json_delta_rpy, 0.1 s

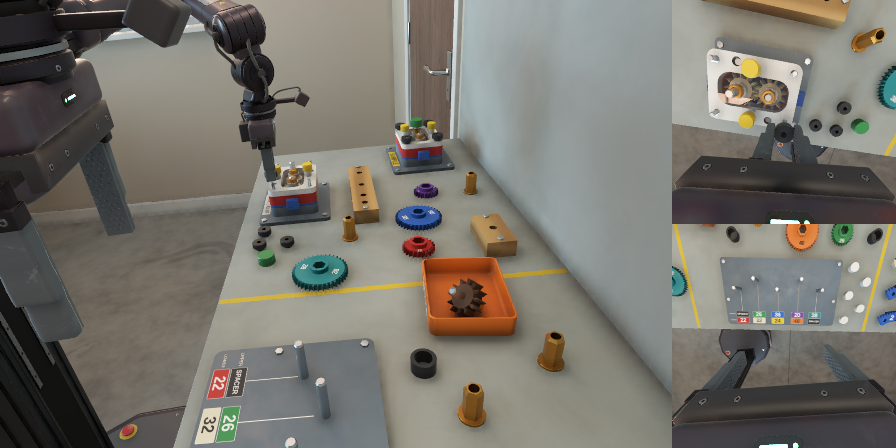R 340 -436 314, 0 0 -100, 0 -100 0, 110. L 435 191 108, 0 0 -100, -2 -100 0, 25. Base. Camera 483 -712 470, 8 87 -49, 99 -14 -9

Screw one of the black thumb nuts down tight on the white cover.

{"right": {"position": {"x": -0.1, "y": -0.5, "z": -0.2}}, "left": {"position": {"x": -0.1, "y": -0.4, "z": 0.1}, "grip": 0.16}}
